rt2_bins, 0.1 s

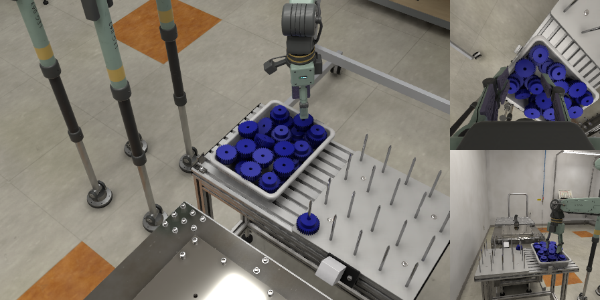R 600 -67 124, 8 5 -100, 41 -91 -1, 61. Base. Camera 834 -974 1016, -30 59 -75, 91 40 -4

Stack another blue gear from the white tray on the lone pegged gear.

0 128 128 126 128 128 128 125 128 128 128
